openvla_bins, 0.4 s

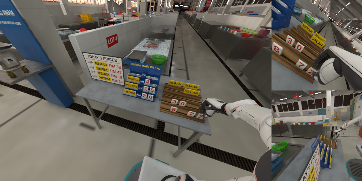R 494 168 662, 2 69 72, 32 -69 65, 20, tips 21 46 177, 34 87 178, 9 87 178, -14 57 94, -31 55 84. Base. Head 20 42. Camera 637, 0 -75 -67

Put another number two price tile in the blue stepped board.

128 139 137 128 128 128 6 128 136 128 128 121 128 128 122 128 128 128 128 128 128 128 128 128 128 128 128
